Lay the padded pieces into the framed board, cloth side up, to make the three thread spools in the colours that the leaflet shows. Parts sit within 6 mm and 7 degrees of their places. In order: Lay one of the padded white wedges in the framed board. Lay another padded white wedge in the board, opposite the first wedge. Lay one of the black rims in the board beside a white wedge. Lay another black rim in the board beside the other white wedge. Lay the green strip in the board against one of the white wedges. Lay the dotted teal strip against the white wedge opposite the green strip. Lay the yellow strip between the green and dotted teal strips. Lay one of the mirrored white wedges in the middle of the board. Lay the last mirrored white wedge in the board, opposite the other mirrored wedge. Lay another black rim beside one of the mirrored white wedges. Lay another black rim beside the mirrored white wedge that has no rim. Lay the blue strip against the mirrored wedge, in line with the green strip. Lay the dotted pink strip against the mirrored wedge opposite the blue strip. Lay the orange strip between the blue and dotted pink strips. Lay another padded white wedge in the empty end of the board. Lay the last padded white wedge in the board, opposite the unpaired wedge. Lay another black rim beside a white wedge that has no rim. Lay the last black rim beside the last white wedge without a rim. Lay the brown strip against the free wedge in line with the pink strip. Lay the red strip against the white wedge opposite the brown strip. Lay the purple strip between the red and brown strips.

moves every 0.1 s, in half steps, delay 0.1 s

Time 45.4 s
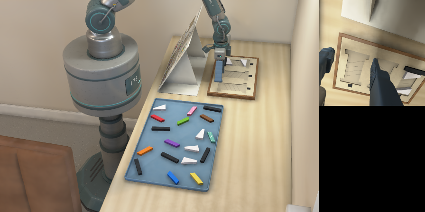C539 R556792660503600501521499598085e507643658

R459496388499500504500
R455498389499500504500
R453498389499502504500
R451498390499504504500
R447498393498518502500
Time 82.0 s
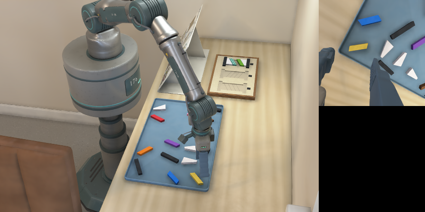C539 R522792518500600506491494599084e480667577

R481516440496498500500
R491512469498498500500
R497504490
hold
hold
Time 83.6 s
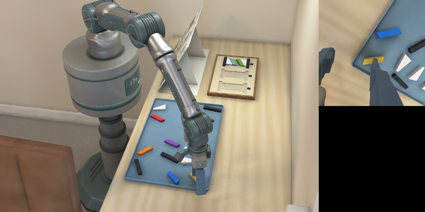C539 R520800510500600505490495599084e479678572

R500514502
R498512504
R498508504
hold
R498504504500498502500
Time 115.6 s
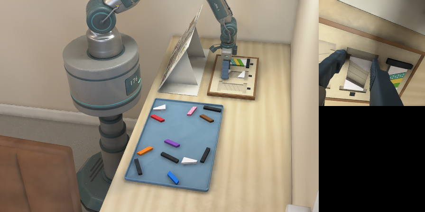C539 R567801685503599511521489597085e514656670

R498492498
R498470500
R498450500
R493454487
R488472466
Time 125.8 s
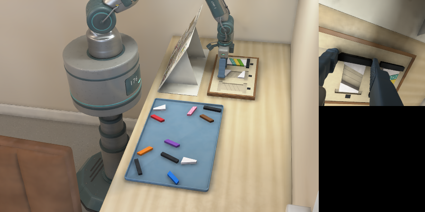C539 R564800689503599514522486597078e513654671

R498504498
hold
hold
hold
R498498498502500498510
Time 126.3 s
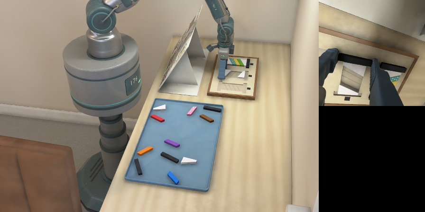C539 R564801689503599514522486597078e514655671

R498498498502500498507
hold
hold
R498482500
R499456504
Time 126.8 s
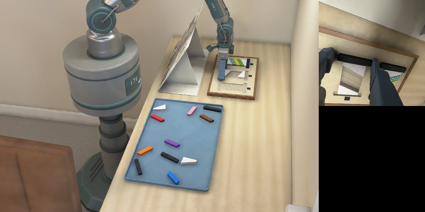C539 R564801689504599514522485596085e513654671

R497446497
R493458477
R488472447498500502500
R481478414
R474486393498500500500
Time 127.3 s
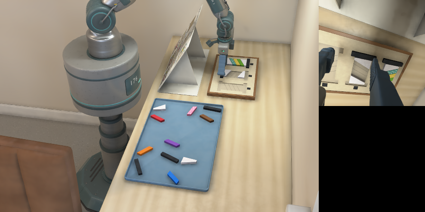C539 R562791679503599514522486597085e509645664

R469492382
R465496381498500500500
R465496381496500501500
R463498381
R459498382496500501500
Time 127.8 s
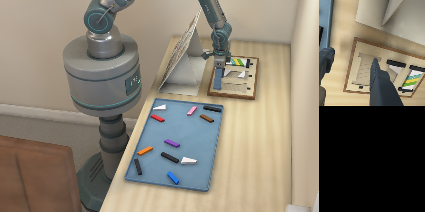C539 R553790647503599513522487597085e506641645

R455498383496496501500
R456498385496488501500
R453498385496478501500
R451498385496468501500
R448498386496462501500
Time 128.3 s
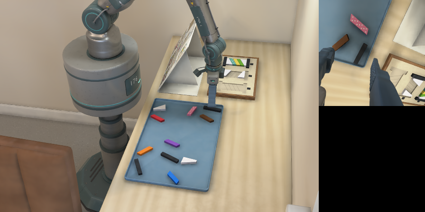C539 R541790616501599511507489599085e500640626

R447500387496460500500
R445500388496460500500
R443498389496460500500
R440498391496460501500
R439498391496462501500
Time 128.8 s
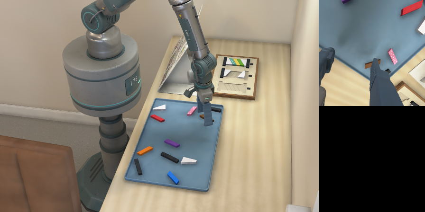C539 R526790586498600509470491595085e491641608

R438498392496462501500
R434498395496460499500
R434500397496460498500
R432502398496460500500
R432506401496462499500
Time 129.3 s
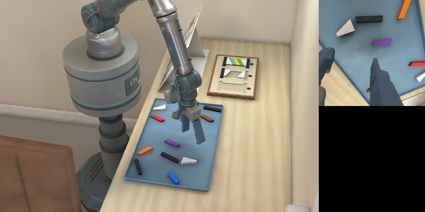C539 R509790557497600506438493578085e479644592

R432508405496462499500
R441514422497466500500
R459516445496474501500
R478514471496484501500
hold
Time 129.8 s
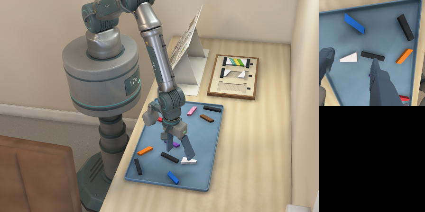C539 R496794539496600504419495559085e471649582

R497498500
hold
hold
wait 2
R501498504
R502498506
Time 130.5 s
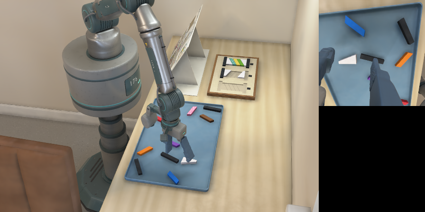C539 R496795539496600503419495559085e471649582

hold
hold
hold
R500514500
R500530500
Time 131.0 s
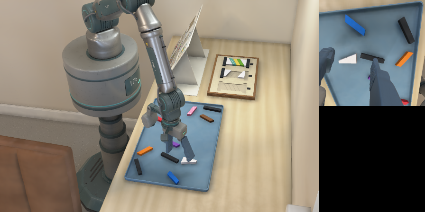C539 R496796539496600503419495559085e472650581

R500532500
R501522502
R500516503
R500512503
R498506501
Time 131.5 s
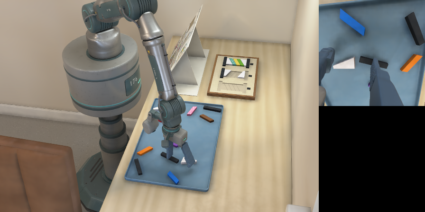C539 R496802539496600503419495559085e473655579

hold
hold
R495504504
R490504507
R483504510
R475504513
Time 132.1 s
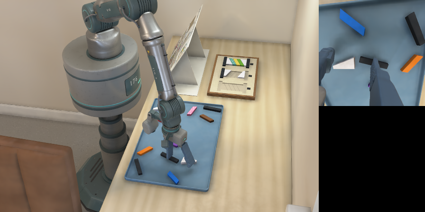C539 R495802539497600502419496559085e473654579

R475504513
R481504511
hold
R492500506
R494490505
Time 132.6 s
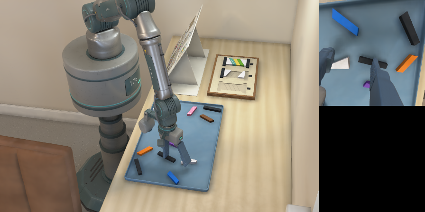C539 R492802541497600502419496559085e471653579

R494478505
R498480504
R500490503
hold
hold
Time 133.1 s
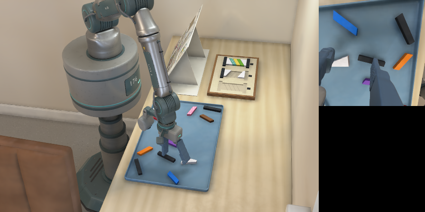C539 R492800541496600503419495559085e471651580

R500486503
R498474504
R491470509501500502500
R482476513504500505500
R470486520506500508500
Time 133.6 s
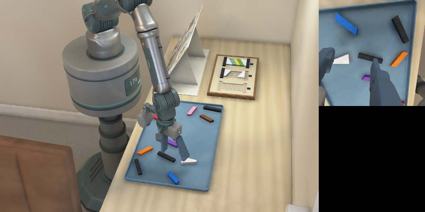C539 R490795542495600504419493559085e469647582

R463496527507500510500
R466506525507500510500
R477512516505500506500
R488508511
hold
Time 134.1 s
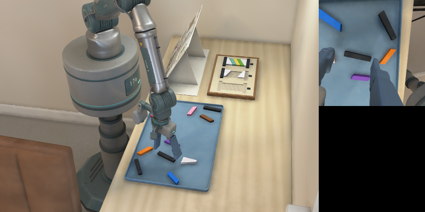C539 R483797547488599509420485558085e468648581

hold
R498498501
hold
hold
R498514504
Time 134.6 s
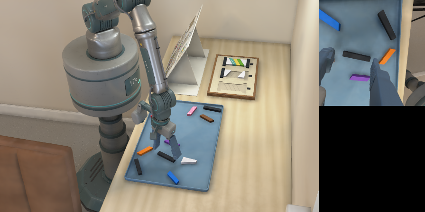C539 R483797547488599509420485558085e468648581

R498530504
R498530504
R498520501500500500500
R498512501
R500510503
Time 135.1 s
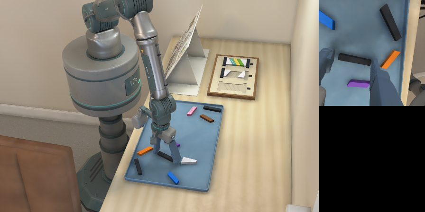C539 R483803547488599509420485558085e470653578

R500506503
hold
hold
hold
R500496503500500500489
hold
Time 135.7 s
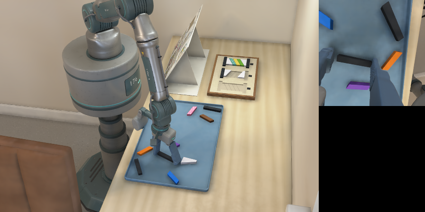C539 R483804547488599509420485558082e470654578

hold
hold
R498484501
R497458502
R504446509500496500500
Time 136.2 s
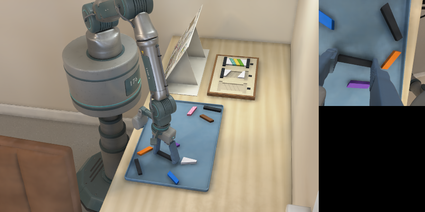C539 R483801547488599509420485558078e469651579

R516458523500488500500
R536474543500478500500
R557480568500466500500
R574484584500458500500
R578490593500456500500
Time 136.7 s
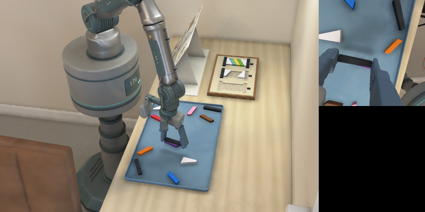C539 R495793560486599505408485537078e477643591

R579496595502456499500
R581498594502456499500
R582498595502456498500
R583498594502456498500
R583498594502456498500
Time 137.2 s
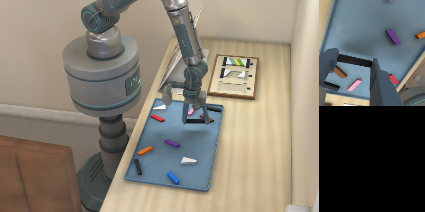C539 R517793585485599499401485496078e493642609

R583498595502456500500
R583498595500456498500
R583498595500456498500
R583496593502456499500
R581498594503456499500
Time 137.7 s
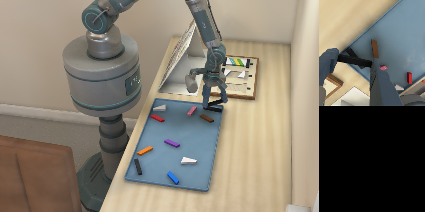C539 R540793611486599493411484456078e505645630

R581498593501456498500
R583498594501456498500
R584498592501456498500
R582498591501456498500
R583498592501456499500
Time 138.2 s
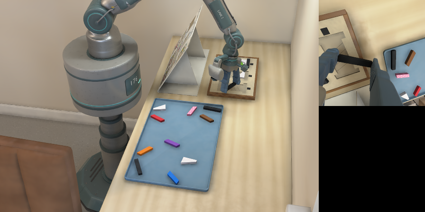C539 R563793636490599488437484424078e513651649

R583500593502456499500
R580506590502456499500
R578510586503456498500
R566514573504462498500
R544516550501472497500
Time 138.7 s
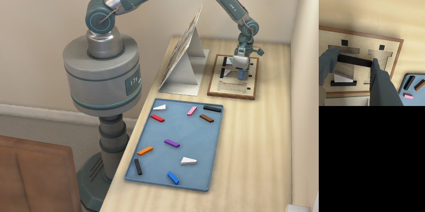C539 R584795660494599486472485405078e519664663

R523512527501484498500
hold
R500498498
hold
R498498498
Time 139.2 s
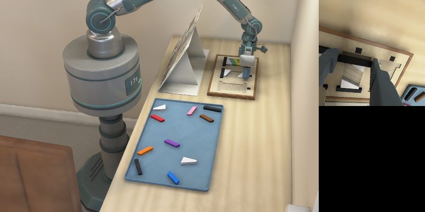C539 R587797663496599486478485403078e520667665

hold
hold
R495496497
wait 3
R500498498
R504500499500500498500
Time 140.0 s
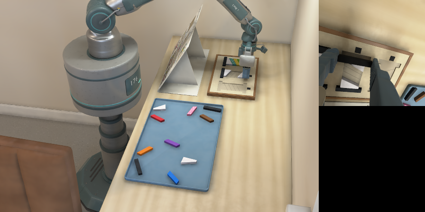C539 R587797663496599486478485404078e520667665

R504502499
R502502500
R500504498
R498506498
R496508499
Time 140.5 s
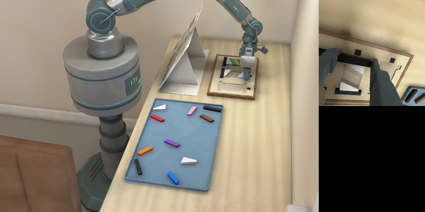C539 R588799663497599486478485404078e521669665

R496508501
R496506501
R498502498
R498500498
hold
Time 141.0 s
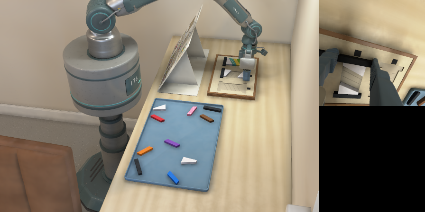C539 R588801663497599486478485404078e521670665

hold
R496498499500498500510
R496498499500498500507
hold
hold
R497482497
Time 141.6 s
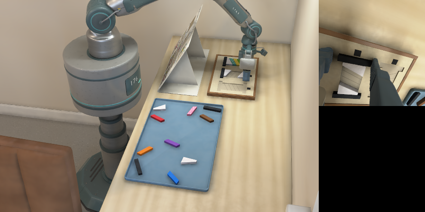C539 R588801663497599486479485403085e521670666

R496456493
R491446486500504498500
R482462473500512500500
R466480452500520500500
R449488424502530499500
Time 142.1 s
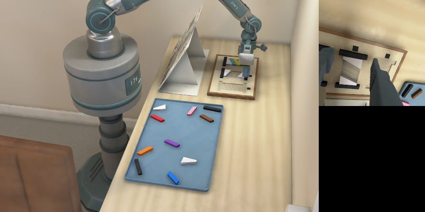C539 R585793659497599486473485405085e518661662

R435490403502538499500
R428492395500540500500
R426496393500540500500
R426498393501540502500
R426498393501540502500
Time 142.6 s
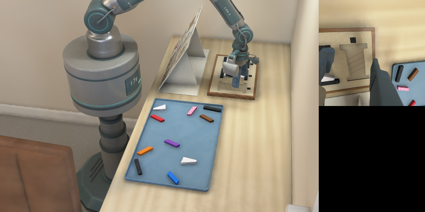C539 R568792632493599489442487420085e513651644

R428496392498540501500
R427496393499540501500
R427498393500540500500
R427498393500538500500
R428498393499538502500
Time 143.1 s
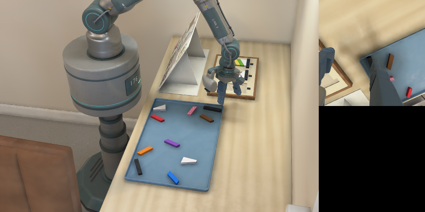C539 R549792603490599494416488447085e505647624

R427498395499540502500
R427496395498540499500
R428496394498540499500
R428498394498540499500
R430498394500540502500
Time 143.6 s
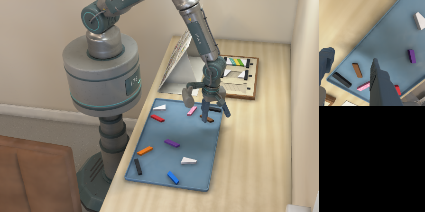C539 R529792574489599498402489481085e493647604

R429498394500538502500
R429498395498538500500
R430496396498540500500
R430496397498540500500
R432500397498540500500
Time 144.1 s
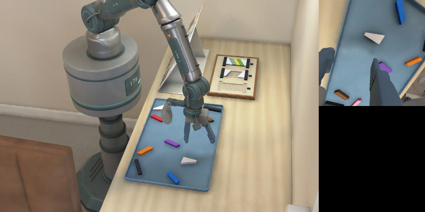C539 R510792545489599503402489518085e480651586

R431506397498538500500
R435510399498538501500
R444514419498534501500
R462516445497524499500
R479512471497514499500
